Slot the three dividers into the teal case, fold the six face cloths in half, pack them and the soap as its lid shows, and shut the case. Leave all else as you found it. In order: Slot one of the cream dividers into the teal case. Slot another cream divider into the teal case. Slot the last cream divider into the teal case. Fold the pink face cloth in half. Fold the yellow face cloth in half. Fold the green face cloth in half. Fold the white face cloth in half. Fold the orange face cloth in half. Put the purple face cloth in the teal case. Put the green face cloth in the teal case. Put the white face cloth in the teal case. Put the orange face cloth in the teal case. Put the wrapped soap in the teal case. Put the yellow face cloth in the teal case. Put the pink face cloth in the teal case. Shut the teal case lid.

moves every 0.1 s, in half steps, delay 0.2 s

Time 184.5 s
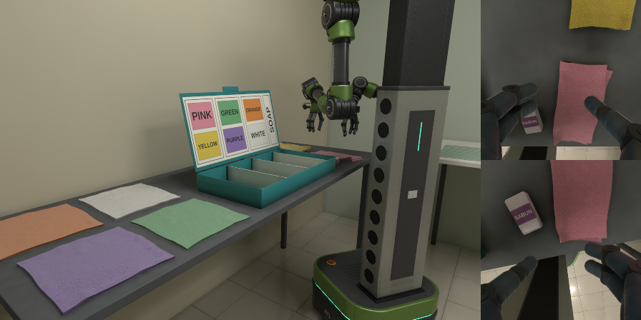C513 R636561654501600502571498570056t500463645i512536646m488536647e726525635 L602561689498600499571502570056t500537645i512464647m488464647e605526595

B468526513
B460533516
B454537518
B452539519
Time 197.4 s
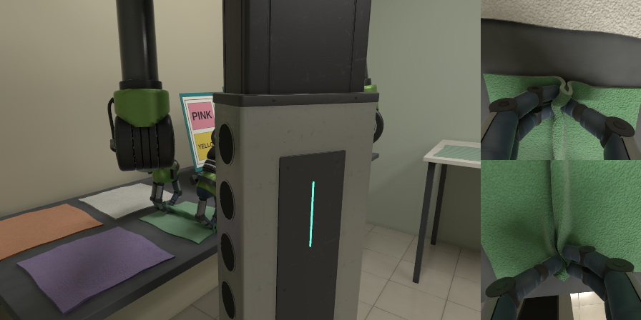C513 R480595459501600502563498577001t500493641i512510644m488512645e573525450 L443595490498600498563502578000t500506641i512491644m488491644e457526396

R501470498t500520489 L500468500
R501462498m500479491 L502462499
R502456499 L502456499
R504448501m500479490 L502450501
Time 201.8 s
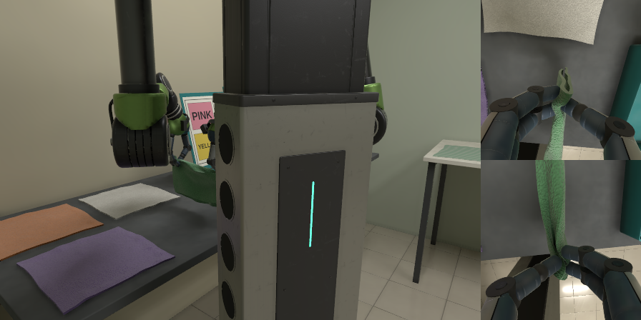C513 R488560468501600502563498577001t500492641i512509644m488511645e574524445 L450561500498600498563502578000t500506641i512492644m488491644e453527405

R497538490 L495538491
R492542488 L492542488
R489542484 L489542484
R486540479 L486540481
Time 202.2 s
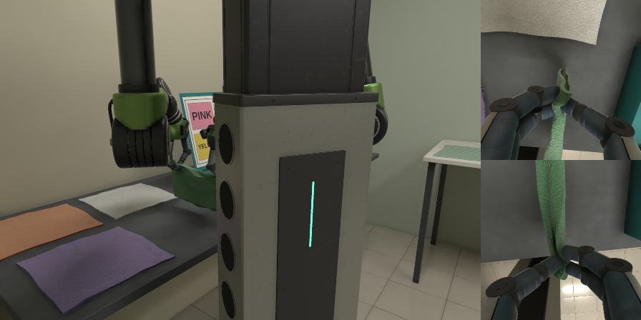C513 R487566467501600502563498577000t500492641i512509644m488511645e575524445 L449566499499600498563502578000t500506641i512492644m488491644e454527402

R482536476 L482536476
R479532473 L479532473
R478530469 L476530469
R478528467 L476528469
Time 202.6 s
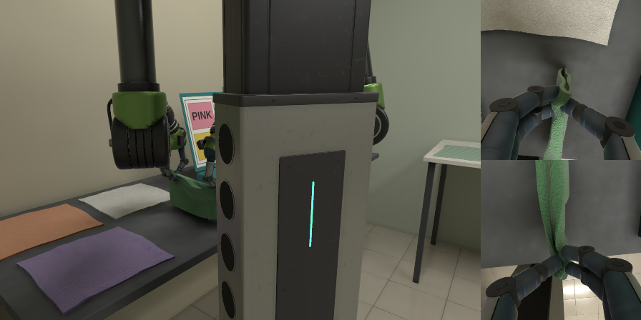C513 R485573464501600502563498577000t500492641i512509644m488511645e575524447 L447573496499600498563502578000t500506641i512492644m488491644e455526399

R478528467 L476528468
R476528469 L476528469
R477530471 L476528469500500500500
R477530471 L479530471
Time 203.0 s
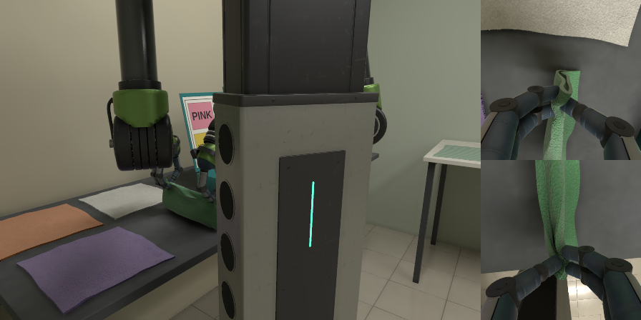C513 R480578459501600502563498577000t500492641i512509644m488511645e574525450 L443578490499600499563502578000t500506641i512492644m488491644e457526395

R478530469 L477530471
R478528469 L476528469
R478526469 L476528469
R476526469 L476526469
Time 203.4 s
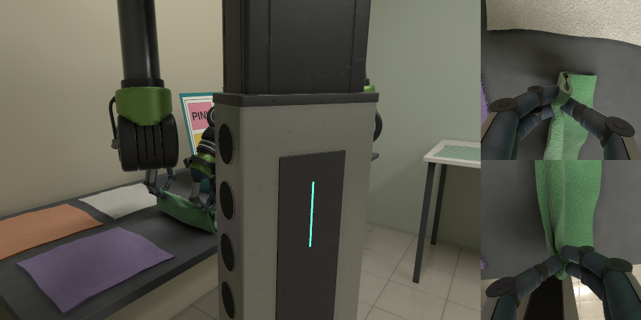C513 R476583454501600502563498577000t500492641i512509644m488511645e571526452 L439583485499600499563502578000t500506641i512492644m488491644e460525392

R476526468 L476526469
R475524466 L476524468
R476522468 L476522468
R481518472498500501500 L479518473
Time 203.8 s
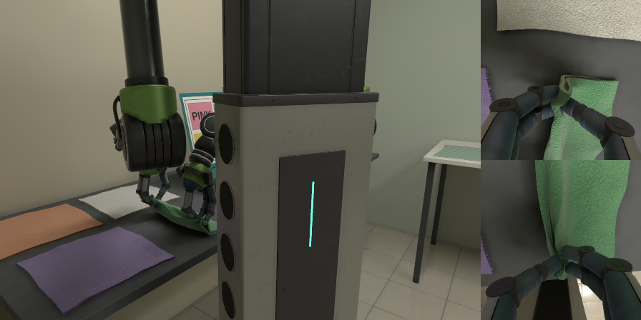C513 R472588449501600502563498577000t500492641i512509644m488511645e567526454 L434588480499600499563502578000t500506641i512492644m488491644e463524390

R486512479 L484512480
R492506488 L490506488
hold
hold
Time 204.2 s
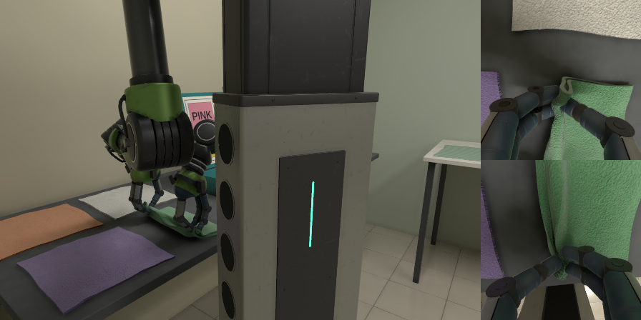C513 R469591445501600501563498577000t500492641i512509644m488511645e565527454 L431591476499600499563502578000t500506641i512492644m488491644e465524390

R501500498
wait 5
R499498498t500516491i500487494m500484492 L499498498t500486492i500512494m500514494
R499498496t500497500i500504500m500501499 L499498496t500504501i500496500m500497500
R498496494t500477504i500522502m500519501 L496496495t500525504i500478502m500479502
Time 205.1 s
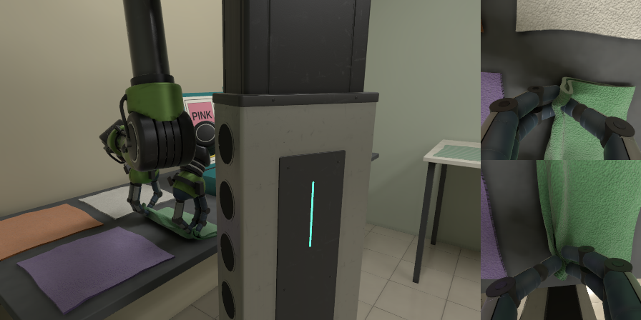C513 R468591444501600501563498577001t500492641i512509644m488511645e564527455 L430591475499600498563502578000t500506641i512491644m488491644e465524390

R498496494t500471504i500526502m500524501 L496496495t500530504i500473502m500474502
R496496495t500473503i500524502m500523501 L498496494t500528503i500476502m500476501
R496496495t500487500i500512500m500512500 L498496494t500513501i500488500m500488500
R496496495t500496500i500504500 L498496494i500496500
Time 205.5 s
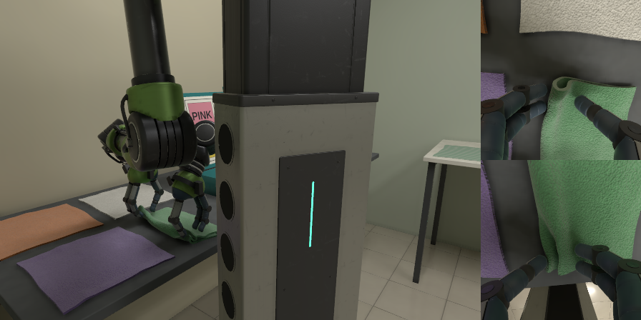C513 R468591443501600501563498577048t500466646i512532647m488532647e564527455 L430591475499600499563502578048t500533645i512468646m488468647e466524390

R496494495m500501500 L498494494
R499478496t500501500 L499478496
R499460498 L499460498
R502446499 L499446498t500499500
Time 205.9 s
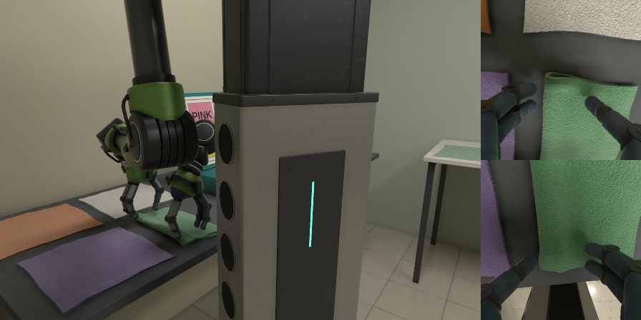C513 R467589442501600501563498577057t500462645i512536647m488536646e563527455 L429589474499600499563502578057t500538645i512464646m488464646e466524390

R499440502 L500440500
R490432515 L489432514
R477426530 L477426530
R463432551 L460432549
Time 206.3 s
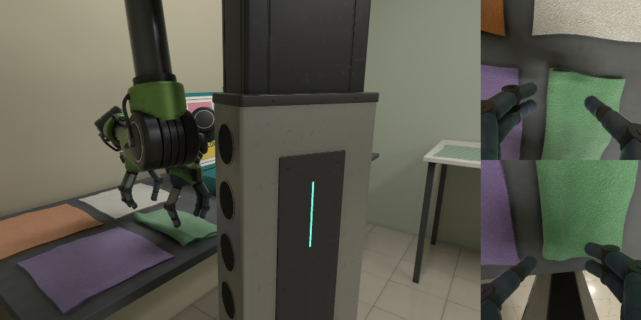C513 R467579443501600501563499577056t500463645i512536647m488536646e563527455 L429579474499600499563502578056t500537645i512464646m488464646e466524390

R453444566 L448444565
R444460577 L441460576
R440472580 L438472579
R439482583 L438482581
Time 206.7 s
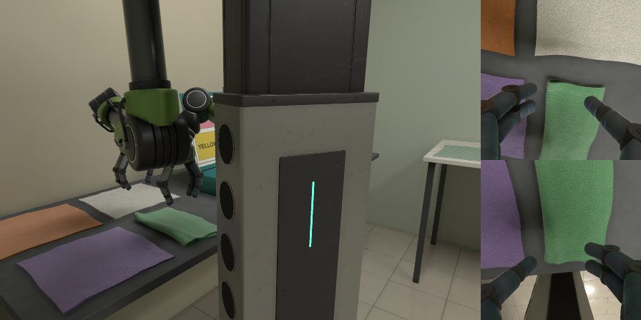C513 R459569453501600501563499577056t500463645i512536647m488536646e554527455 L421569484499600499563502578056t500537645i512464646m488464646e459526402

R441488582 L440486580
R441492582 L441490582
R441492582 L441492582
R439492583 L441492582
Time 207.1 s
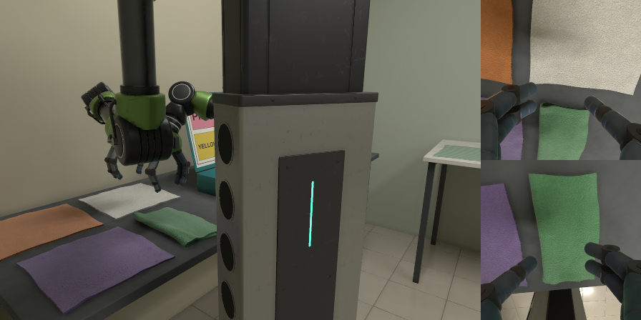C513 R448567468501600501563499577056t500463645i512536647m488536646e541526458 L410567499499600498563502578056t500537645i512464646m488464646e448527417

R439494583 L441492582
R440494585 L441494582
R441496584 L441494584
R441496584 L441496584
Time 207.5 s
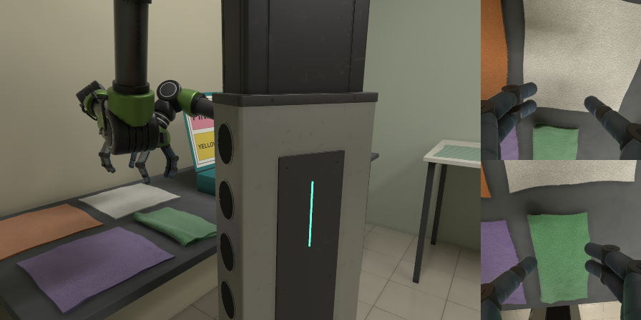C513 R437566482501600501563499577056t500463645i512536647m488536646e527523465 L399566513499600498563502578056t500537645i512464646m488464646e438524431

R444496579 L445494581
R453496568 L453496566
R465496550 L465496550
R481498528 L481496527
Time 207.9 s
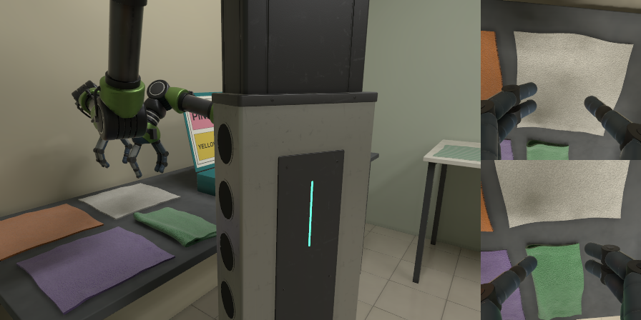C513 R427566497502600501563499577056t500463645i512536647m488536646e515517473 L389566528499600498563502578056t500537645i512464646m488464646e428518445

hold
hold
hold
hold
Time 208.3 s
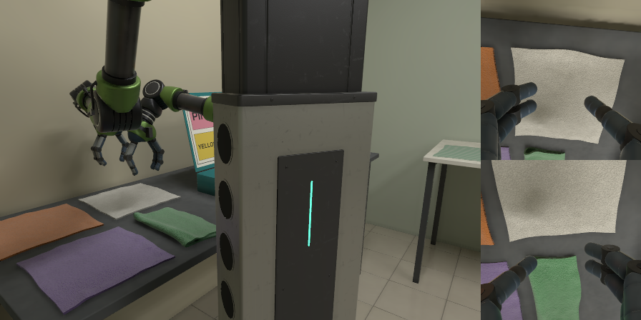C513 R424566500501600501563498577056t500463645i512536647m488536646e512515475 L386565531499600498563502578056t500537645i512464646m488464646e426516448

R502498499
hold
hold
R502496499 L504498501
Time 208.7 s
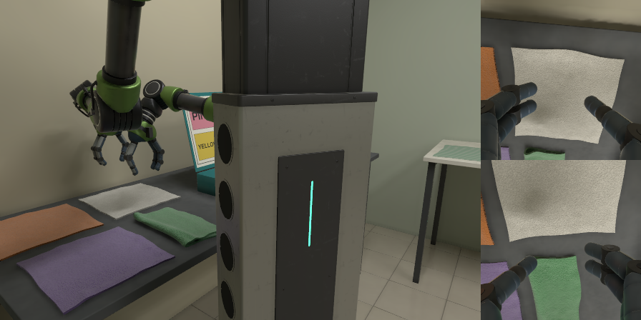C513 R424566500501600501563498577056t500463645i512536647m488536646e512515475 L386566531499600498563502578056t500537645i512464646m488464646e426516448

hold
hold
hold
R497514505 L497512503
R490530509 L492528507
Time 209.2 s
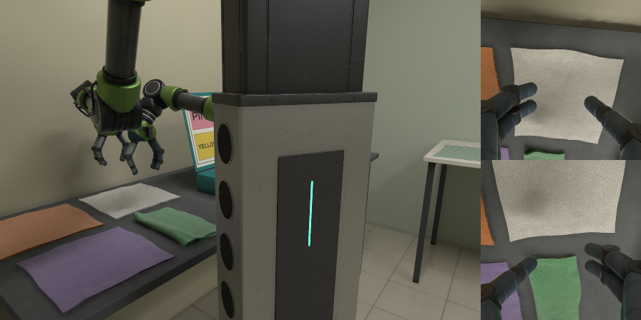C513 R424565500501600501563498577056t500463645i512536647m488536646e512515475 L386566531499600498563502578056t500537645i512464646m488464646e426516448

R483556513 L486554510
R480572516 L484572511
R485578513 L488576510
R492572509 L492568507
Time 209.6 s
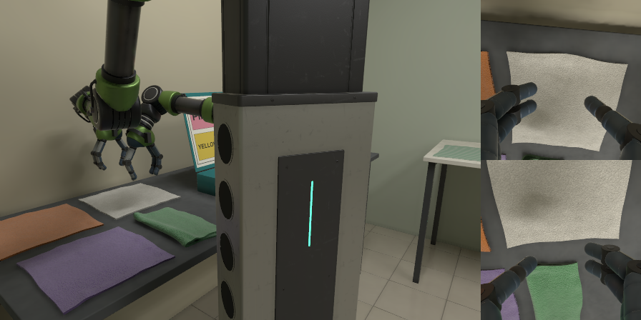C513 R421573502502600501563498577056t500463645i512536647m488536646e509513477 L384574533499600498563502578056t500537645i512464646m488464646e424514450

R497562503 L499560502
R500554500 L502554499
R502552499 L504552499
R504550499 L504550499
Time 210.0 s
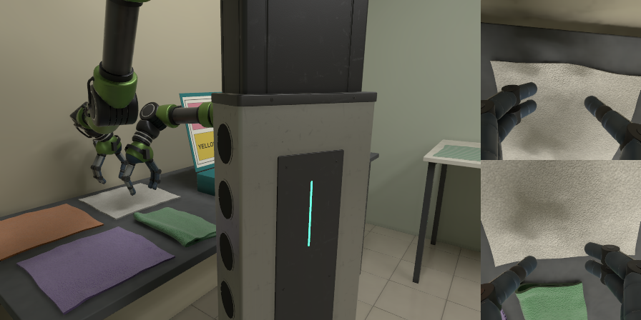C513 R420584504502600501563498577056t500463645i512536647m488536646e507511478 L383584534499600498563502578056t500537645i512464646m488464646e423513452

R504544499 L501544498
R502534499 L501534498
R502522499 L502522499
R504514499 L504514499
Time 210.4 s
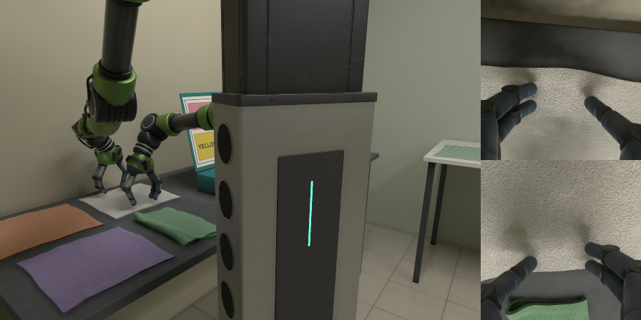C513 R420594504501600501563498577056t500463645i512536647m488536646e503509480 L383594534499600498563502578056t500537645i512464646m488464646e421511454

R504506499 L504506499
Lt500501500m500501500
hold
Lt500499500i500503500m500503500
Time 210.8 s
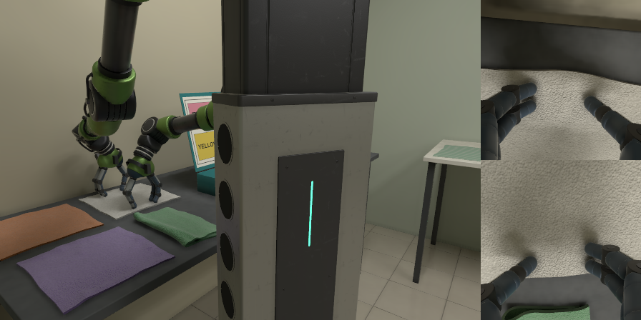C513 R420595504501600501563499577056t500463645i512536647m488536646e503508481 L383595534499600499563502578056t500536645i512464646m488463646e420510455

Rt500508499i500494499m500494499 Lt500492499i500506499m500506499
Rt500516497i500487498m500488498 Lt500484497i500512498m500512498
Rt500523495i500483497m500483497 Lt500477494i500518497m500517497
Rt500518496 Lt500482496i500514498m500513498
Rt500509499i500490499m500489499 Lt500491499i500510499
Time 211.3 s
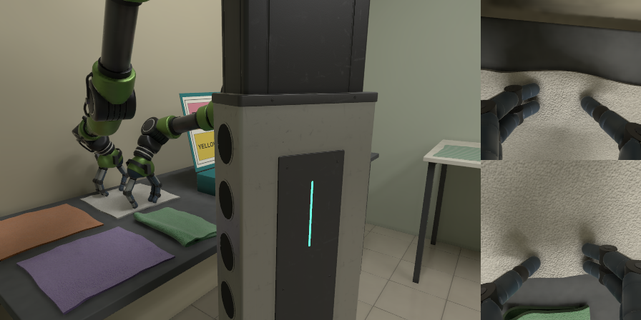C513 R420595504501600501563499577036t500475643i512528645m488529645e503508481 L383595534499600499563502578035t500524643i512472645m488473645e420510455

Rt500501501m500494500 Lt500500502i500506500m500504501
Rt500498502i500497501m500497501 Lt500503503i500504501m500501502
Rt500497502i500499501m500499501 Lt500504502i500502501m500500501
Rt500493502i500503501m500503501 Lt500508502i500498501m500496501
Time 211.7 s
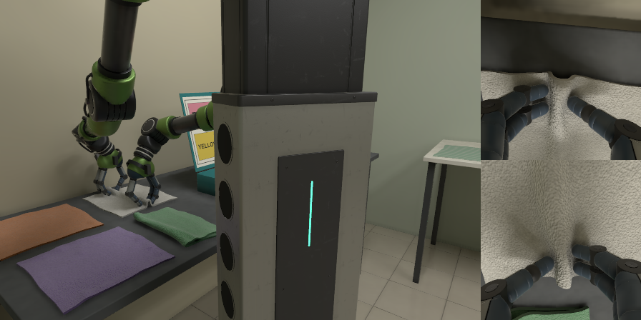C513 R420595504501600501563498577021t500483642i512521645m488521645e503508481 L383595534498600498563502578021t500517642i512477645m488479645e420510455

Rt500488502i500508501m500507501 Lt500512502i500494501m500493501
Rt500488502i500509501m500509501 Lt500512502i500493501m500492501
Rt500488502i500510501m500509501 Lt500510502i500493501m500491501
Rt500490502i500509502m500509502 Lt500509501i500493501m500492501
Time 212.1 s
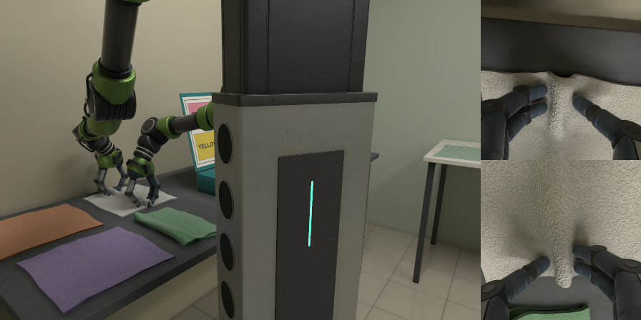C513 R420595504501600501563498577031t500475644i512524645m488524645e503508481 L383595534498600499563502578033t500526644i512475646m488476646e420510455

Rt500491502i500508502m500508502 Lt500508501i500493501m500492501
Rt500491501 Li500493501
Rt500501500i500499500m500500501 Lt500498500i500501500m500501500
Rt500507499i500495499m500495499 Lt500489498i500508499m500508499
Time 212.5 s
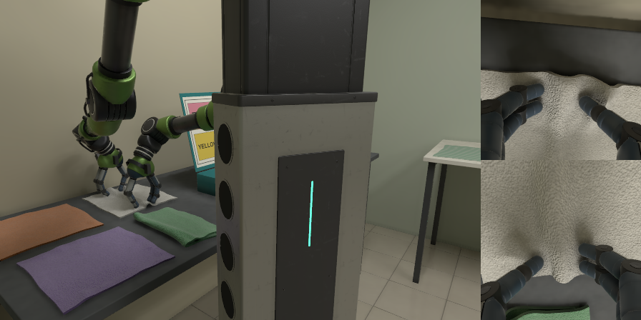C513 R420595504501600501563499577043t500470645i512529647m488529647e503508481 L383595534499600499563502578043t500531645i512471646m488470646e420510455

Rt500514497i500490498m500490498 Lt500481495i500515497m500515497
Rt500518495i500487497m500487497 Lt500477492i500518495m500518495
Rt500521492i500483495m500482495 Lt500481493i500517495m500516496
Rt500513496i500488497m500487497 Lt500493499i500510498m500508499
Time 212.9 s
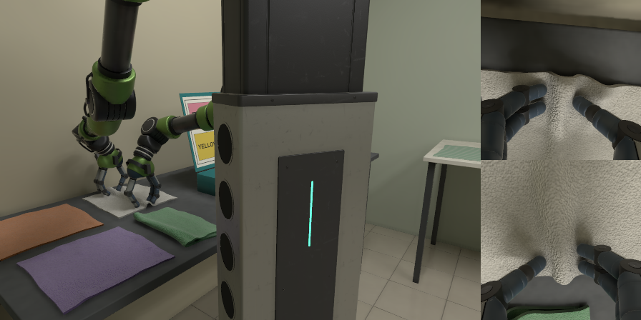C513 R420595504501600501563498577026t500480643i512523645m488524645e503508481 L383595534499600499563502578016t500515641i512481644m488481644e420510455

Rt500503501i500494500m500493500 Lt500502503i500502501m500501501
Rt500497503i500500501m500499501 Lt500504504i500499502m500499502
Rt500491504i500505502m500504502 Lt500508504i500495502m500495502
Rt500487504i500509502m500509502 Lt500513504i500490503m500491503
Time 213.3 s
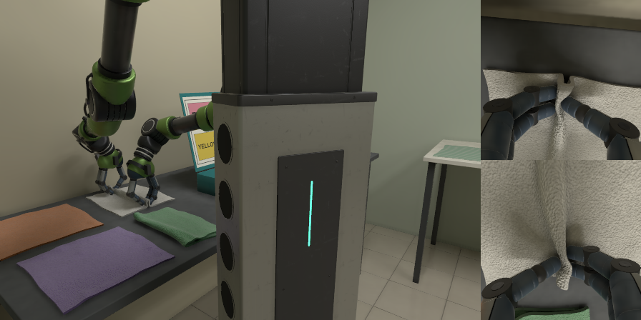C513 R420596504501600501563498577006t500490641i512514644m488514644e503508480 L383596534499600499563502578006t500510641i512488643m488487643e420510455

Rt500487504i500510503m500510503 Lt500513504i500488503m500490503
Rt500488504i500510503m500510503 Lt500513503i500488503m500490503
Rt500489502i500508502m500509502 Lt500512502i500490502m500491502
Rt500490502i500507502m500508502 Lt500511502i500492502m500492502
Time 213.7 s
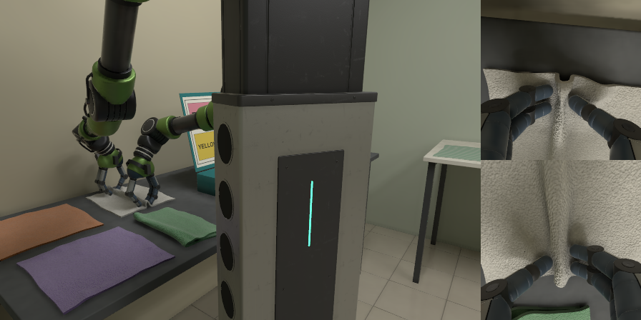C513 R420595504501600501563499577023t500480644i512521646m488520646e503508480 L383595534499600499563502578022t500520644i512480646m488480646e420510455

Rt500491502i500506502m500508502 Lt500509502i500493501m500492501
Rt500501500i500499500m500499500 Lt500499500i500501500m500501500
Rt500510497i500493498m500493498 Lt500491498i500507498m500508498
Rt500516494i500488496m500487496 Lt500483494i500514496m500515496
Rt500516494i500487496m500487496 Lt500478491i500518494m500518494
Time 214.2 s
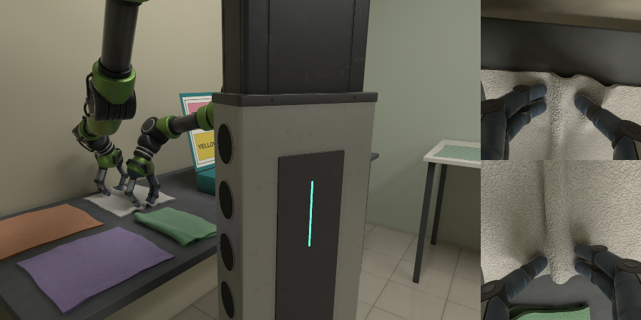C513 R420595504501600501563499577030t500476645i512523647m488523646e503508480 L383595534499600499563502578031t500524645i512476646m488476647e420510455

Rt500509498i500492498m500491498 Lt500486495i500512497m500512497
R501500498t500500501i500497500m500497500 Lt500497501i500504500m500504500
Rt500497502i500500501m500500501 Lt500500502i500501501
Rt500494503i500503502m500503502 Lt500505503i500497502m500498501
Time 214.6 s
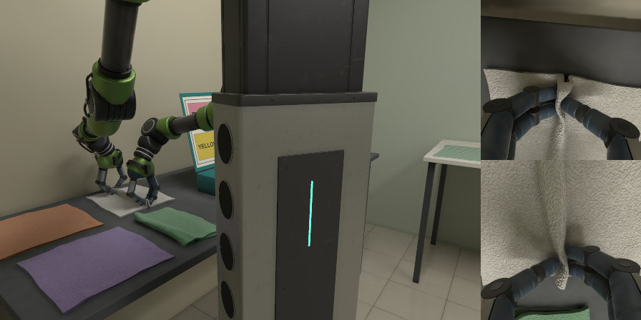C513 R420596504501600501563498577005t500491640i512513643m488513644e503508480 L383596534499600498563502578003t500509640i512489643m488489643e420510455

Rt500491504i500505502m500506502 Lt500510504i500493503m500493502
Rt500490503i500506502m500506502 Lt500511504i500492503m500491503
Rt500491503i500507502m500507502 Lt500511503i500491502m500491502
Rt500491502i500507502m500507502 Lt500510502i500491502m500492502
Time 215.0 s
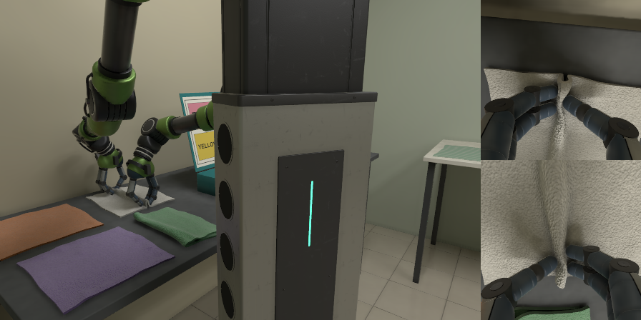C513 R420595504501600501563498577012t500486643i512515645m488515645e502508480 L383595534499600499563502578009t500513643i512487645m488487645e420510455

Rt500492502i500507502m500507502 Lt500510502i500492502m500492502
Rt500492502i500506502m500507502
Rt500500501i500500501m500500501 Lt500500501i500501500m500501500
Rt500510497i500492498m500493498 Lt500490497i500508498m500508498
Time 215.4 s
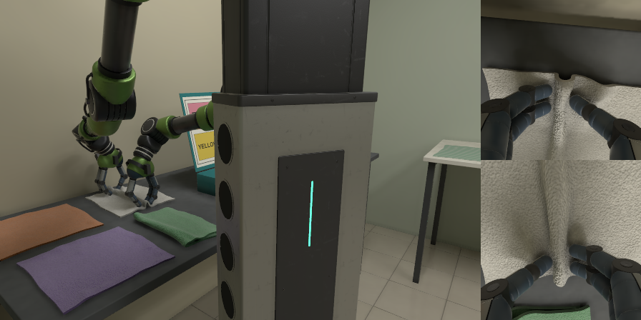C513 R420595504501600501563499577021t500480644i512519646m488518646e502508480 L383595534499600499563502578022t500520645i512481646m488481646e420510455

Rt500519492i500486495m500486495 Lt500481492i500515495m500515495
Rt500521491i500484494m500484494 Lt500478490i500517494m500517494
Rt500511496i500490497m500490497 Lt500488495i500511496m500511496
Rt500502501i500496500m500496500 Lt500496500i500504499m500505499
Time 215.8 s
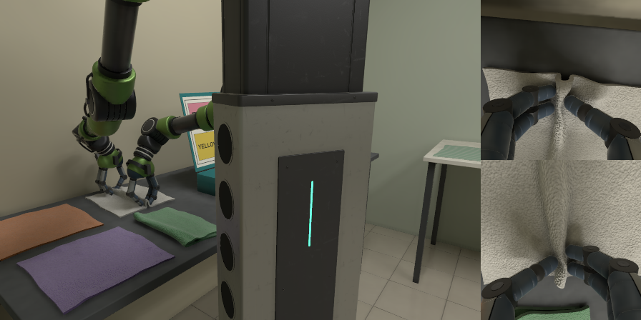C513 R420596504501600501563498577000t500493640i512511643m488511643e502508481 L383596534499600498563502578002t500508640i512489644m488489644e420510455

Rt500501501i500497500m500497500 Lt500497500m500504499
Rt500500501i500498500m500498500 Lt500498501i500503500m500504500
Rt500503499i500495499m500495499 Lt500492497i500508498m500509497
Lt500491496i500509497m500510497
Rt500510495i500490496m500490496 Lt500483491i500516493m500517493
Rt500519489i500482492m500482492 Lt500479488i500519491m500520491
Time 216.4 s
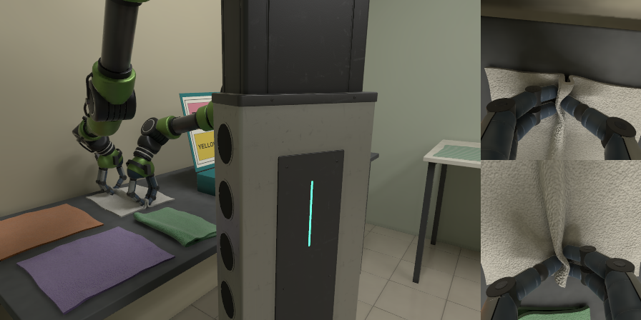C513 R420596504501600501563498577000t500493641i512510644m488509644e503508480 L383595534499600498563502578001t500508642i512490644m488489645e420510455

Rt500521488i500481491m500481491 Li500519491
Ri500481491m500481491 Li500519491
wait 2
R501494498 L502494499t500479487
R501488498 L502488499
R502478499 L502478499i500519491
R504468499 L504468499
R504460499 L504460499m500520490
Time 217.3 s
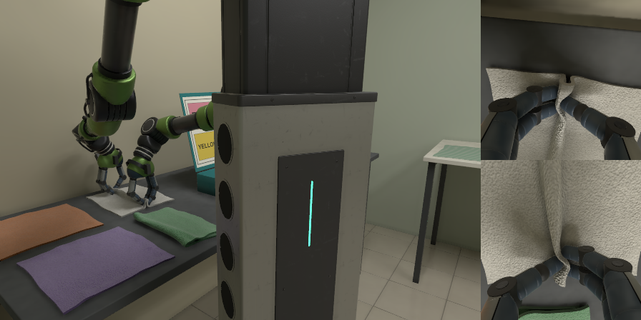C513 R420595504501600501563498577000t500494641i512509644m488509644e503509480 L383595534499600498563502578000t500507642i512490644m488490645e421511454

R506458498 L504456499
R504450501 L504450501
R507446502 L505444503
R510442505 L508442506
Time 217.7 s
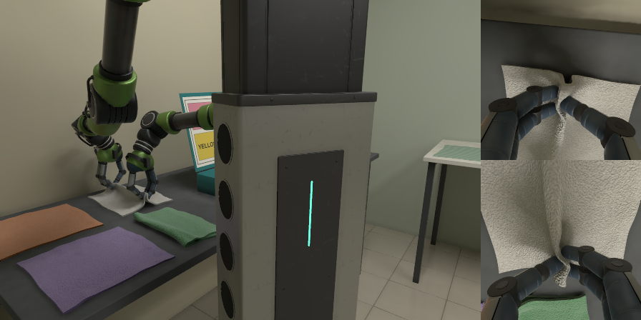C513 R420588504501600501563498577000t500494641i512509644m488509644e506511479 L383588534499600499563502578000t500507642i512490644m488490645e422512452

R515442508 L513440509
R519442513 L518442511
R521444515 L521442515
R524444516 L524444518
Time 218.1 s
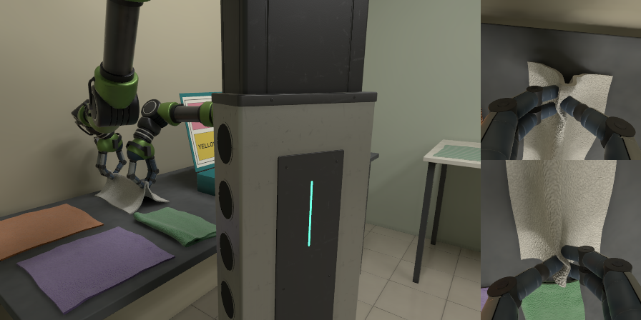C513 R421578505501600501563499577000t500494641i512509644m488509644e509513478 L384578535499600499563502578000t500507642i512490644m488490645e424513452

R524446518 L524446518
R527446519 L525448520
R527450519 L527450519
R524456516 L524456516
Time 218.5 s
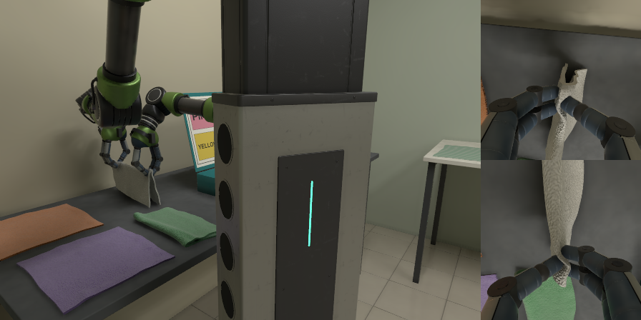C513 R425569508501600501563499577000t500494641i512509644m488509644e512514479 L388569538499600499563502578000t500507642i512490644m488490645e425513453

R519468513 L518466511
R511480507 L510480505
hold
hold
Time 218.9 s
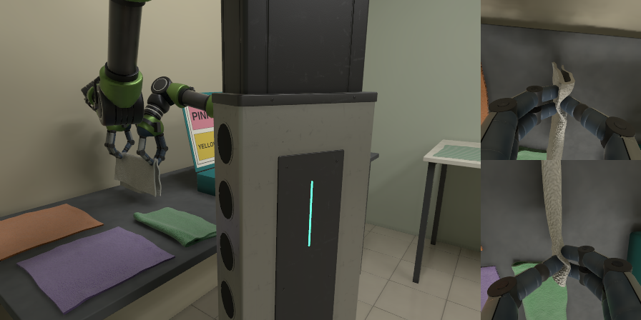C513 R428562511501600501563499577000t500494641i512509644m488509644e513514479 L391562541499600498563502578000t500507642i512490644m488490645e426512454

hold
hold
L504498499
hold
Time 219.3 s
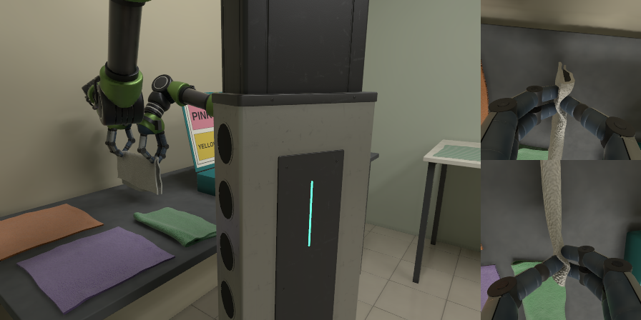C513 R428561511501600501563498577000t500494641i512509644m488509644e513514480 L391562541499600498563502578000t500507642i512490644m488490645e426512454

hold
hold
hold
hold
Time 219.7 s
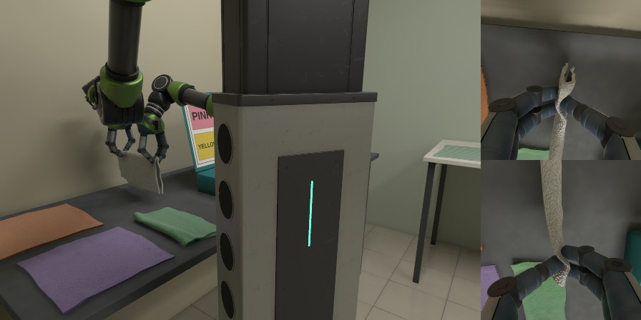C513 R428562511501600501563498577000t500494641i512509644m488509644e513514480 L391562541499600498563502578000t500507642i512490644m488490645e426512454

hold
hold
hold
hold
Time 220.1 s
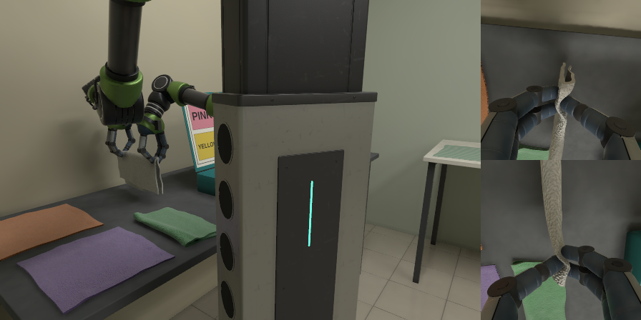C513 R428562511501600501563498577000t500494641i512509644m488509644e513514480 L391562541499600498563502578000t500507642i512490644m488490645e426512454

R503506497 L502506499
R501516496 L501516498
R498530492 L498530492
R495540489 L494538487
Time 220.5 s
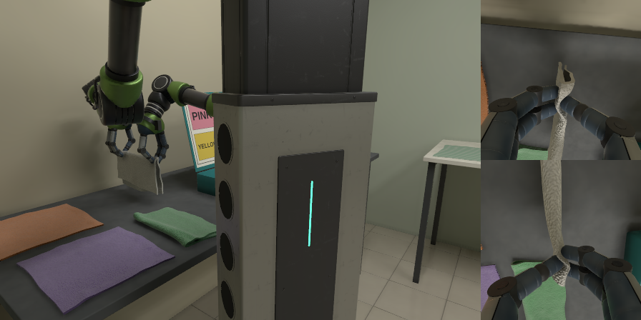C513 R428562511501600501563498577000t500494641i512509644m488509644e513514480 L391562541499600498563502578000t500507642i512490644m488490645e426512454

R491544484 L489542483
R487542479 L486540481
R482538474 L482538474
R479534471 L479534471
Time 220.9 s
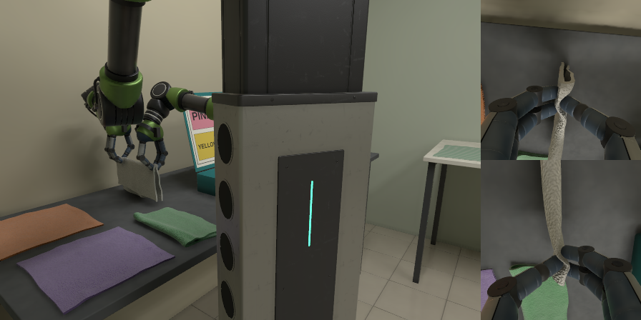C513 R427569509501600501563498578000t500494641i512509644m488509644e512514479 L390569539499600498563502578000t500507642i512490644m488490645e426513453

R478530469 L478530467
R478528467 L478528467
R478528467 L478528467
R478530467 L478530469
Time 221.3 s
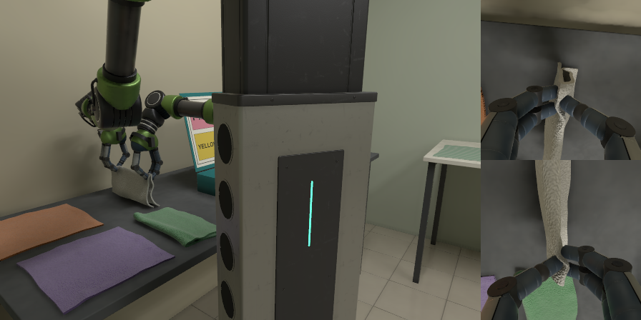C513 R423575505502600501563498577000t500494641i512509644m488508644e510513477 L386575535499600498563502578000t500507642i512490644m488490645e425514450

R478530469 L476530468
R478530467 L478530469
R478530467 L478530467
R478530467 L478530467
